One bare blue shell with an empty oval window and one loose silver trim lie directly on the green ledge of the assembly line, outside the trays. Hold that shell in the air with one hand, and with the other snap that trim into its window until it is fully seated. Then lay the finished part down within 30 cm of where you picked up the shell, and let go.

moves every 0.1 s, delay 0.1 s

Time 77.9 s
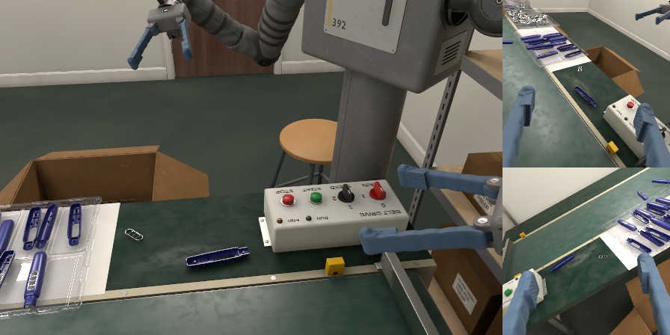C536 R448595488495537407404523515124e513620576 L543587352423539551554497584124e664559363

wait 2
R500500497500500499500
R501501493499500497500
R502502488498499495500
R504502482497498492500
R506503476496498489500e490510483
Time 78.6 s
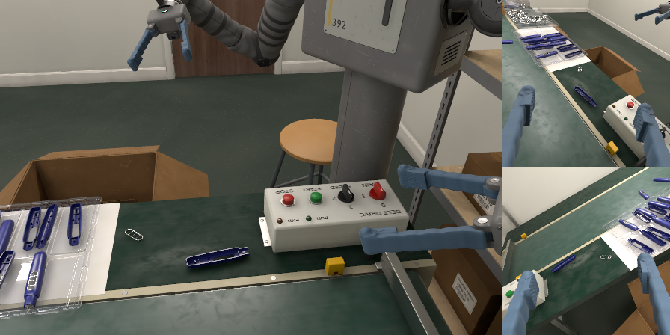C536 R448595486496536407404525514124e512621576 L543587352423539551554497584124e664559363

R508502469496497487500e488512477
R510502462496496484500e485514472
R513501456496495482500e482513469
R516500450496494480500e479513465
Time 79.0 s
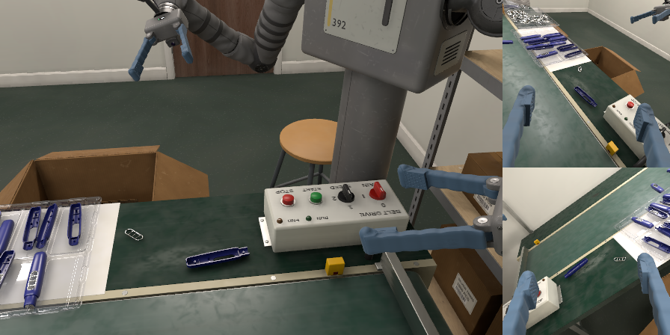C536 R451596478503532405408538510124e509624570 L543587352423539551554497584124e664559363

R520498444497492478500e478513461
R525496439498491477500e475512457
R530493434500489476500e472510453
R537490430502488476500e471508449
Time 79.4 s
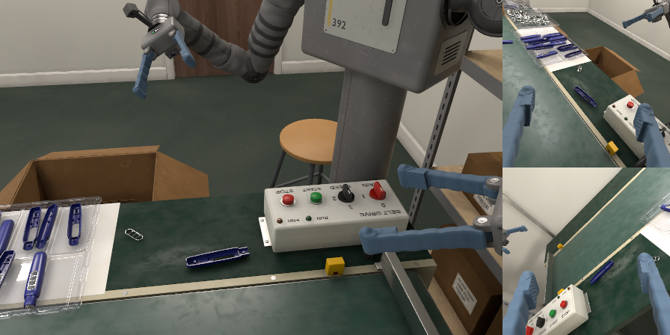C536 R456596462517527405418557502124e502628559 L543587352423539551554497584124e664559363

R543488428504486476500
R550486427507485476500
R556484427509484477500
R563483429513483479500
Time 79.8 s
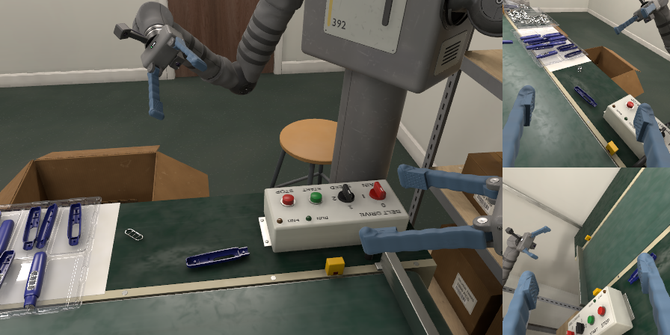C536 R468593440536523409436577494124e493630542 L543587352423539551554497584124e664559363

R570483432516482482500e465487434
R576485437519483485500e464482434
R580488443522484489500e465476434
R582493449525485492500e466471434
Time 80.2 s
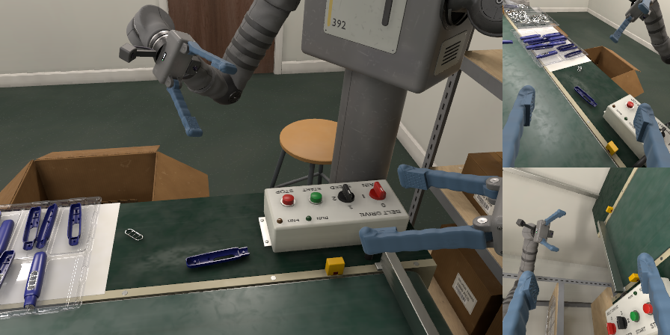C536 R488587419557526422455589496124e482627522 L543587352423539551554497584124e664559363

R583499457528487496500e467466435
R581507465530489500500e469461436
R577515473531493505500e472456439
R570523480532496509500e474452442
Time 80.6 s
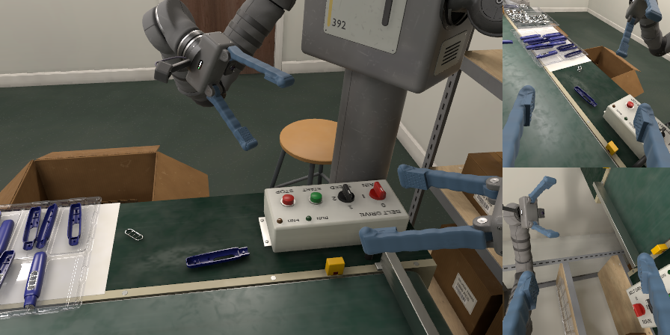C536 R513586404570541441460590515124e472618503 L543587352423539551554497584124e664559363

R561531486532500513500e477448445
R550539491531503517500e480446448
R538545496528506521500e483444452
R525550500526509523500e485442457
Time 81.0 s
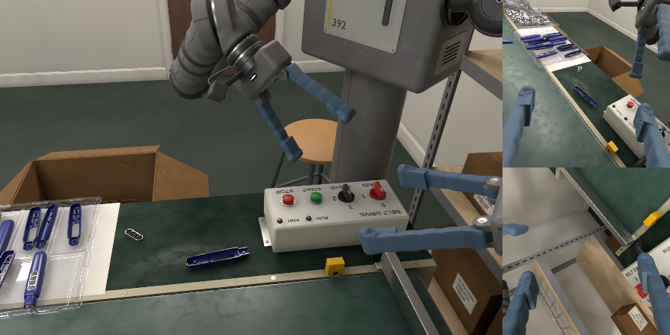C536 R533594398565565461450576542124e465603485 L543587352423539551554497584124e664559363

R511552502523512526500e488441461
R496552503521515527500e490441465
R483550504517517528500e493442469
R471547504514519529500e495443473
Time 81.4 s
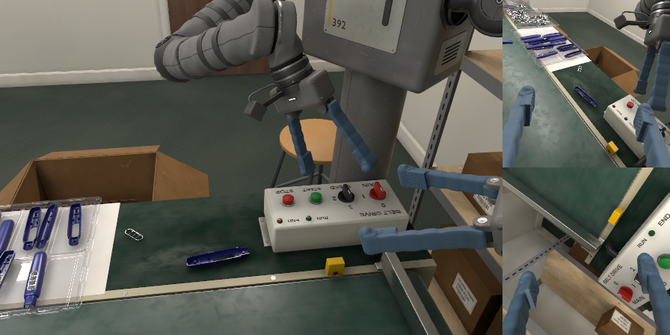C536 R539610398543587475440548564124e461586472 L543587352423539551554497584124e664559363

R461543504511519529500e497445476
R454537503508520528500e499447479
R447531502506519527500e500450483
R445524502503519526500e502454485
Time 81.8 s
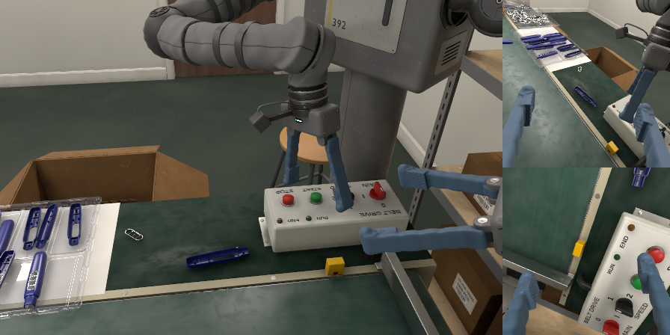C536 R530624400510598483445520581124e460569465 L543587352423539551554497584124e664559363

R443518502501518524500e503457488
R445513502500516523500e503461490
R448508501499514520500e504465492
R452504501498512518500e504470493
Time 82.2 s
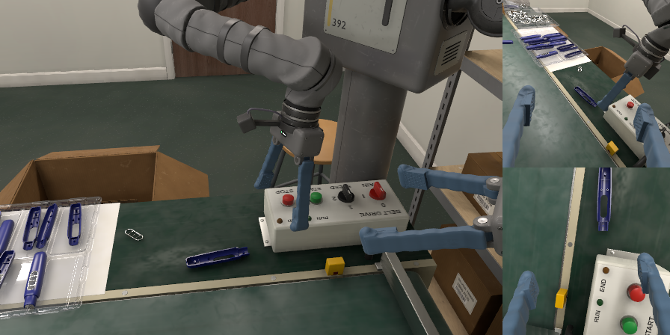C536 R513630400482597486458505591124e460556461 L543587352423539551554497584124e664559363

R458501500498511515500e504474495
R465500501498509513500e503479496
R473499500498507510500e503484497
R482499501e502489498
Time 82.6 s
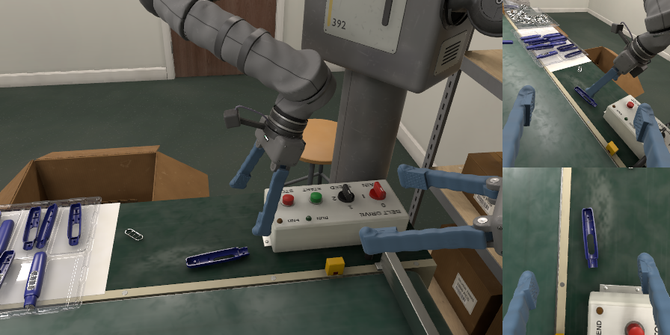C536 R499631400464592488469501595124e461547459 L543587352423539551554497584124e664559363

R490499500
hold
hold
hold
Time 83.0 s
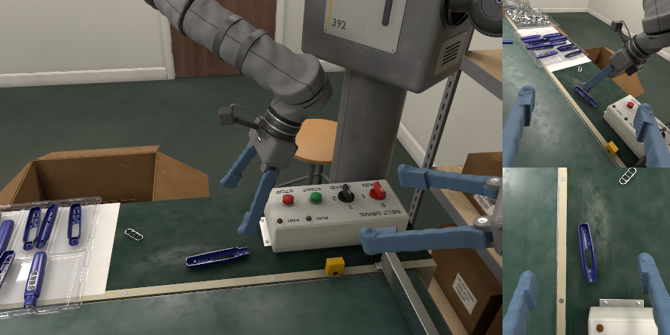C536 R495631401458590488473500596124e461545459 L543587352423539551554497584124e664559363

hold
R500504500500500501460
R499509500500500501460
R498521499500500501460e505505495
R497531499e506510494
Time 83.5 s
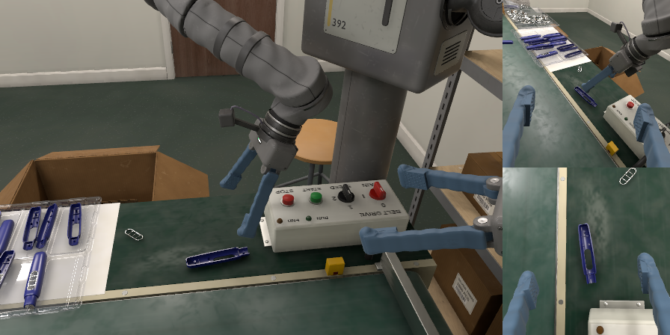C536 R495633400458590488473500596124e462545458 L543587352423539551554497584124e664559363

R497539499500500501460
R497543499500500501460
R497544499499499501461
R497544498499499502500
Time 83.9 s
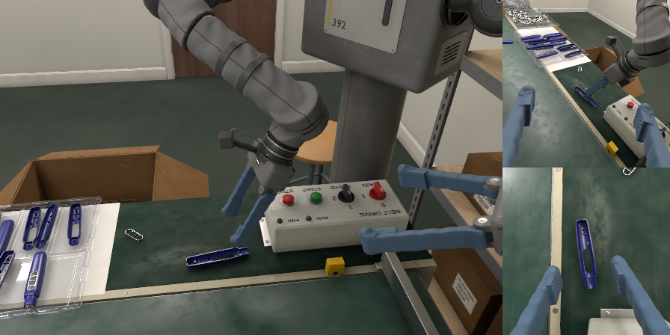C536 R493644400456589488473499596050e464549457 L543587352423539551554497584124e664559363

R496541499
R497536499
R498529499499500501500
R498522500
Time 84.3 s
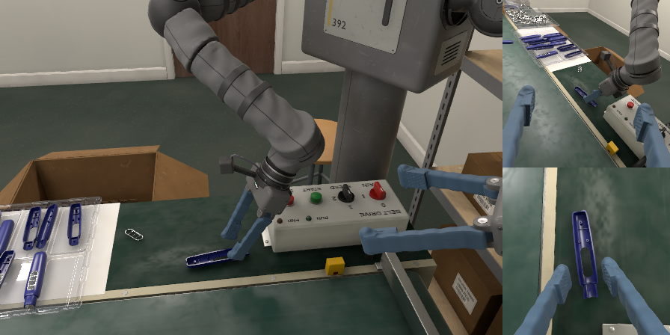C536 R492656400455589488472499596040e466558456 L543587352423539551554497584124e664559363

R499514500
R499507500
hold
hold
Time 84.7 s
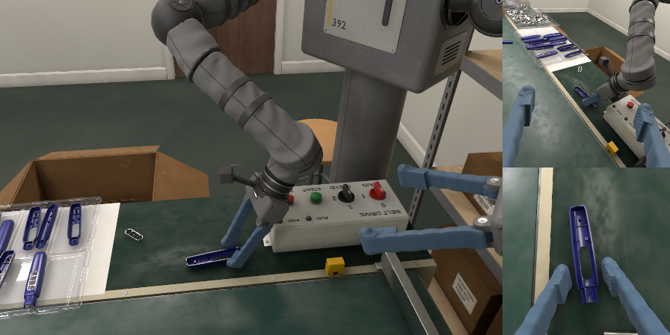C536 R492661400455588487472500596040e467562456 L543587352423539551554497584124e664559363

hold
R500500500500500500482 L500500500500500500460
L500500500500500500460
L500500500500500500460
L500500500500500500460
L500500500500500500460
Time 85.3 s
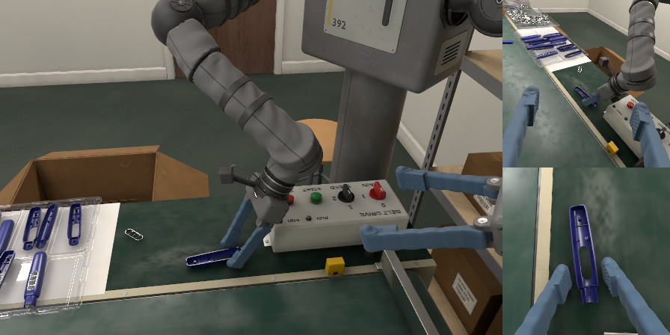C536 R492661400455588487472500596039e467562456 L543587352423539551554497584103e664559363

L500500500500500500462
hold
hold
hold
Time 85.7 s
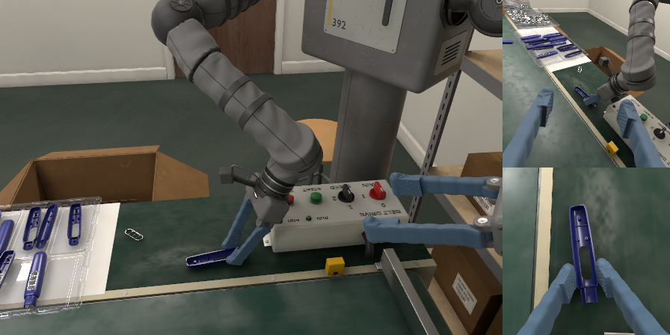C536 R492661399455588487472500596025e467562456 L543587352423539551554497584073e664559363

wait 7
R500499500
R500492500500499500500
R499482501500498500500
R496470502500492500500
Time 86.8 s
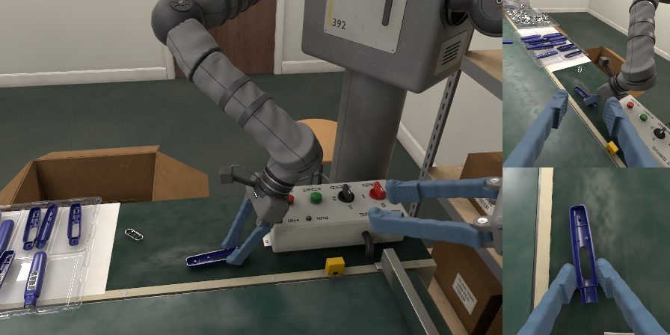C536 R492661400455588487472500596025e467562456 L543587352423539551554497584046e664559363

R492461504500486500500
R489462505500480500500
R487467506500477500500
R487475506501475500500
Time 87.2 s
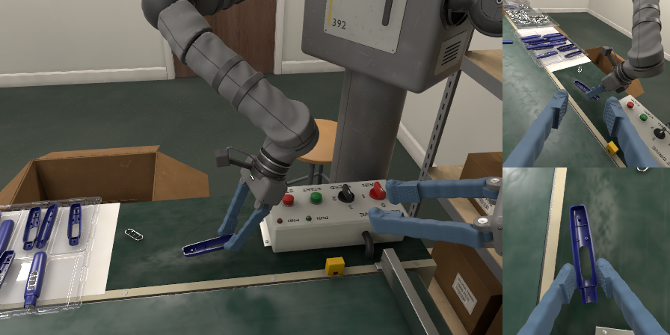C536 R490651400457588482462500592025e462554459 L543587352423539551554497584046e664559363

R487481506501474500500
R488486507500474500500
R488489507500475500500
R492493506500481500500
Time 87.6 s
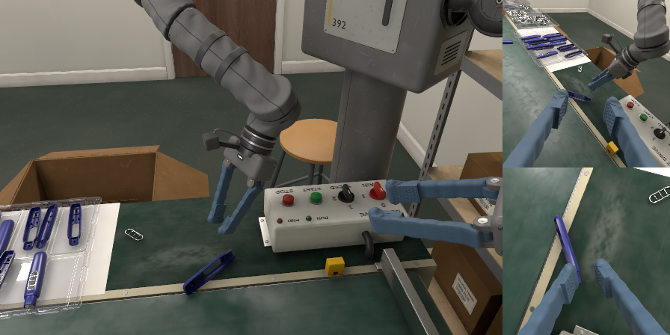C536 R486644402463588471438500579022e454546468 L543587352423539551554497584046e664559363

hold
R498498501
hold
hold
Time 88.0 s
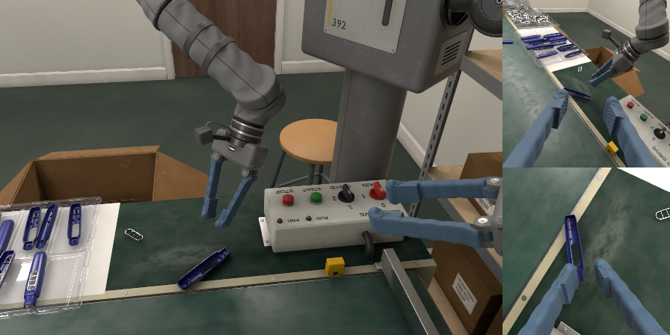C536 R484642404468588465426500568022e450544474 L543587352423539551554497584046e664559363

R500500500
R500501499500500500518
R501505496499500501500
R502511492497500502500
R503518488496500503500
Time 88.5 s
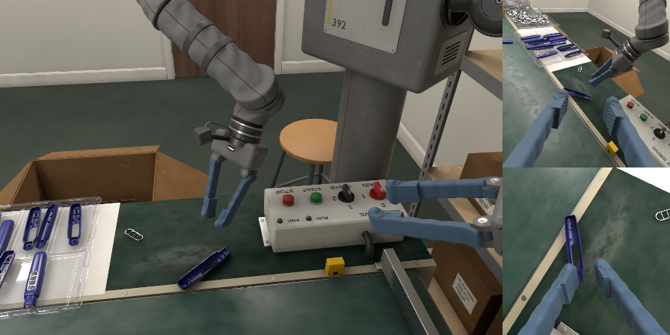C536 R484642403468588465426500567022e450544474 L543587352423539551554497584046e664559363

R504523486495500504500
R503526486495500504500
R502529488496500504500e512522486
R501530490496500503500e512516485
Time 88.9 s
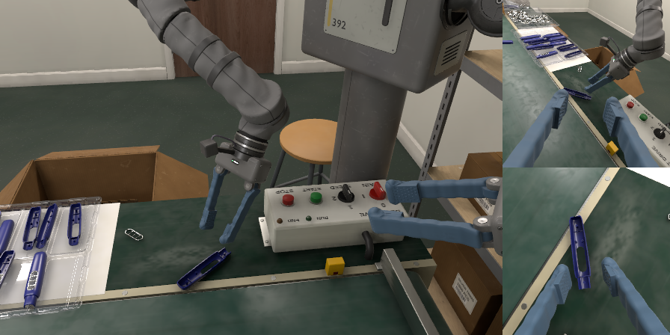C536 R485648400465586462426500567040e452550470 L543587352423539551554497584046e664559363

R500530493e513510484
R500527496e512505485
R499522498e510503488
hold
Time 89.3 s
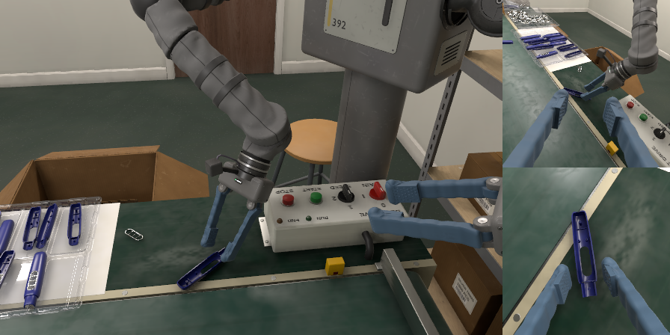C536 R485657397463583459426500568040e456554465 L543587352423539551554497584046e664559363

hold
R500502500500500500500
hold
hold
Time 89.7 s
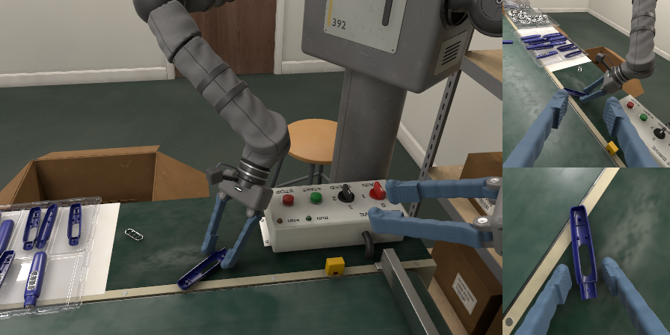C536 R485661397463583459426500568040e458554463 L543587352423539551554497584046e664559363

R500500500500500500482
hold
hold
hold
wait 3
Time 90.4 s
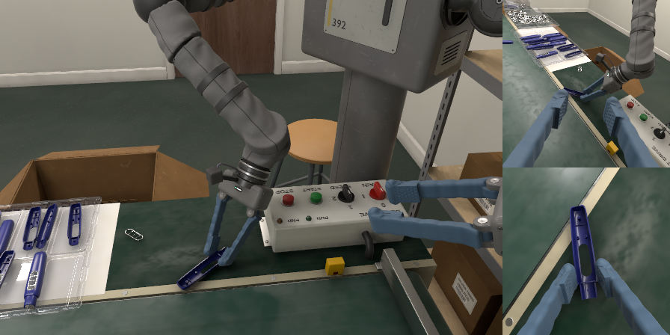C536 R485661397463583459426500567024e458554463 L543587352423539551554497584046e664559363

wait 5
R500498500
R500490500500499500500
R499480501500497500500
R496465504500492500500
R492457506500486500500
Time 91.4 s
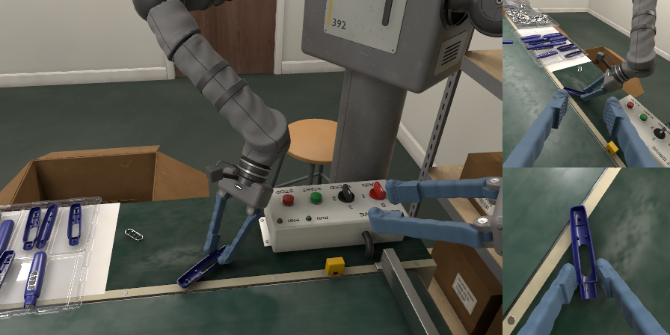C536 R485658397463583458426500567024e457553464 L543587352423539551554497584046e664559363

R489458509501481500500e476459533
R488465511501477500500e476463538 L497502502
R487474513501475500500e477469541 L488507508499502499500
R487481514501474500500e477477544 L477514516497504497500
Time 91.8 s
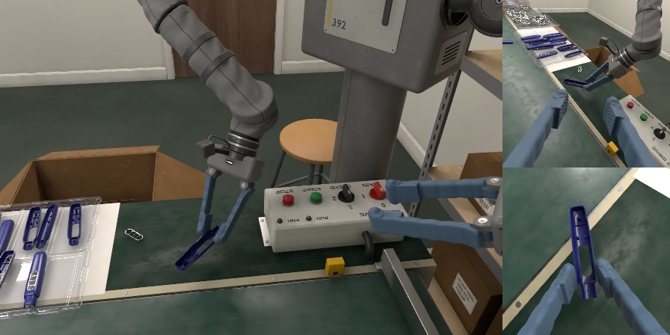C536 R482646399470583453416500554024e451542472 L543587352423539551554497584046e664559363

R487487514501474500500e477487548 L464521526495507496500
R487491514501474500500e477496551 L454527532494509495500
R487494514500473499500e478504553 L448530537493510494500
R487495514500473499500e481506552 L445531539493510494500
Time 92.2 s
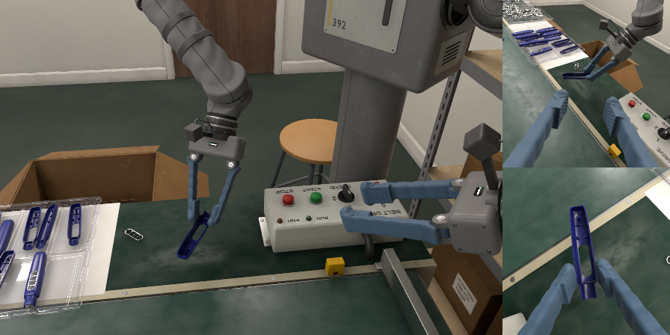C536 R478641403484584448404499529024e444536486 L534593358427543554558498581046e657570360

R487498514500473499500e485504547 L445531540493510494500
R487499514500474500500e489500540 L445532540493510494500
R486500515501474500500e492496533 L446532540493510494500
R486501515501474500500e495491525 L446532540493509494500
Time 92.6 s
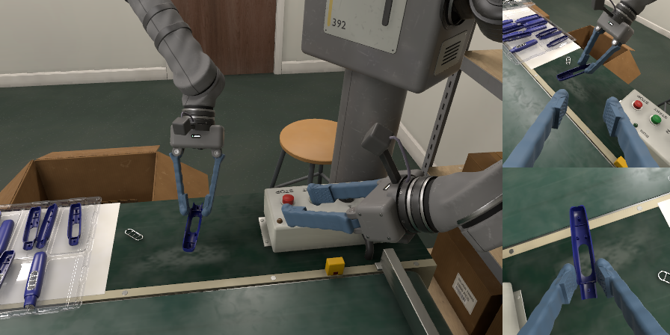C536 R475640408499584446400499501024e438537500 L518602370436551558567499574046e638582356

R487502515501473499500e499484515 L446532540493509495500
R487503515500473499500e501480507 L448532540493509495500
R487502513500475500500e501485505 L450531539493508495500
R486502511499477500500 L453530537494508495500
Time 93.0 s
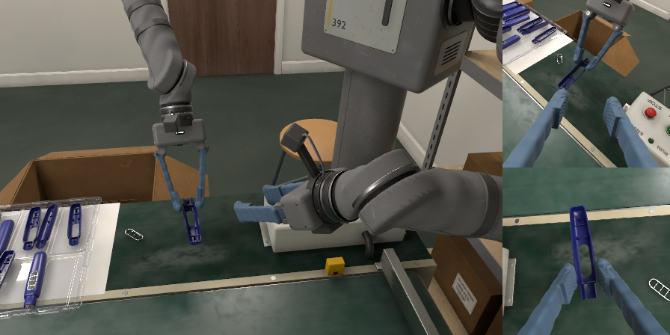C536 R471641413514585449404500473024e437534507 L501612382446558560574500567046e618589354

R488503510500479500500 L454531537494507495500
R491503510500481499500e493529525 L454533539494507496500
R495503508500486499500e494527521 L454536541494507496500
L455539541495506497500
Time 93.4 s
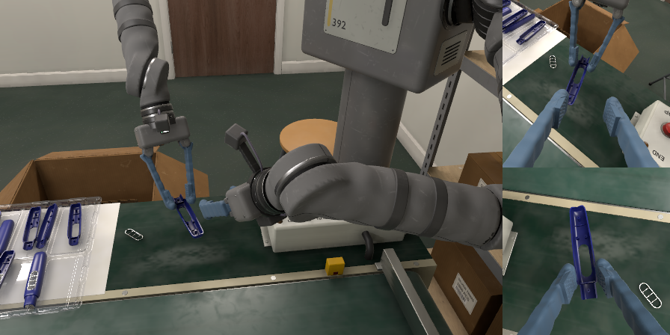C536 R467642416525585454412500452024e437536511 L487622394454565561580500560046e599592356

L461540537496505497500
L469540530497503498500
R500500501 L479536522
L488531514
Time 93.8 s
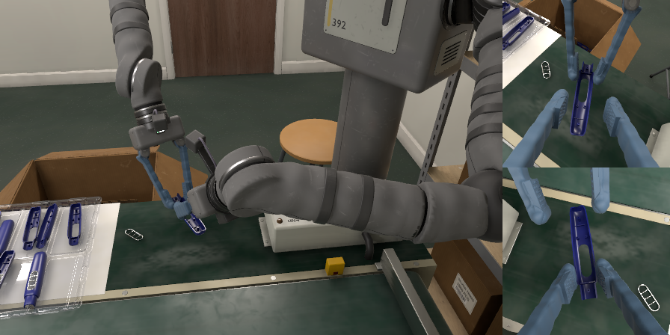C536 R466642417529585456416500446024e436540514 L474634406460569561584499555046e583595362

L494522508
hold
hold
hold
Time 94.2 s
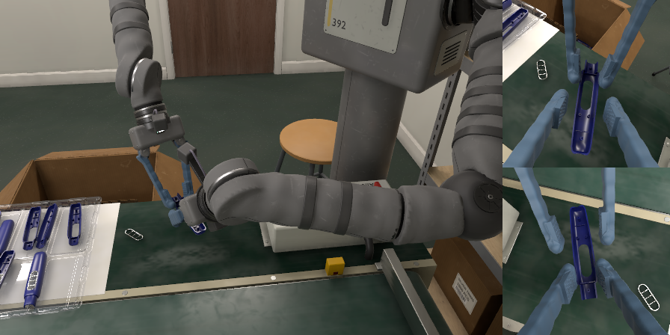C536 R466642417529585456416500446024e436540514 L471642409461569560584500555046e580598365

L500501500
hold
L500501500500500500476
hold
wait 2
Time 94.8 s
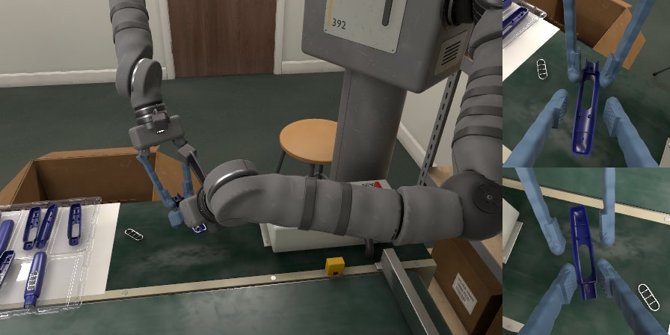C536 R466642417529585456416500446024e436540514 L471642409461569560584500555046e580599366

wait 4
R500500500500500500514
hold
hold
hold
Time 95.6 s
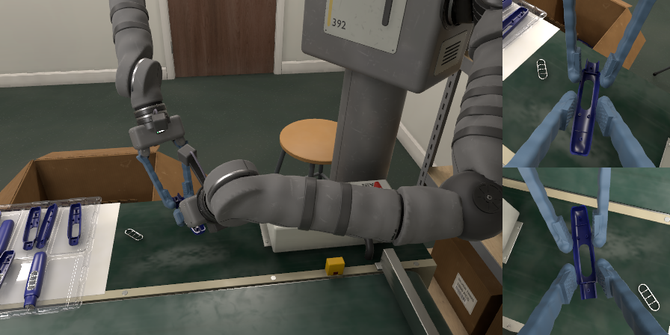C536 R466642417529585456416500446024e436540514 L471642409461569560584500555024e580599366

hold
hold
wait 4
R498498503
R492491509499499500500
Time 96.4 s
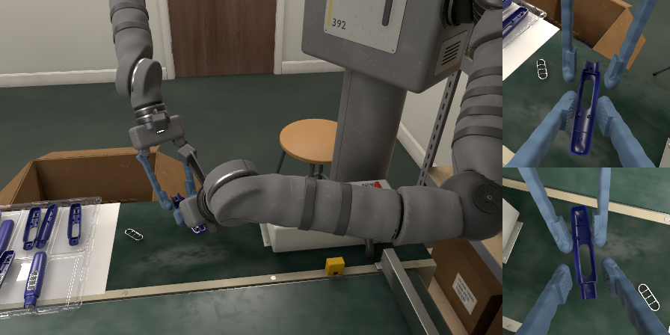C536 R466642417529585456416500446038e436540514 L471642409461569560584500555024e580599366

R483485515500497501500 L502500499
R472482518503493504500 L506500494
R466485515507490508500e500492508 L513500488500499500500
R465492508511488511500e501491490 L523500478500497500500
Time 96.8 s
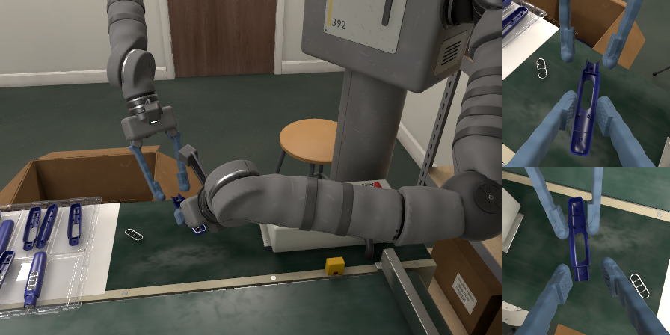C536 R461639421529586457418499443038e435539519 L472642409461569560584500555024e581599365

R469501501513487513500 L532500472500496500500
R472507495514487514500 L538500468500494500500
R474511491515487514500e507494453 L542500467500494500500
R475514490515488515500e509498450 L544500469500493500500
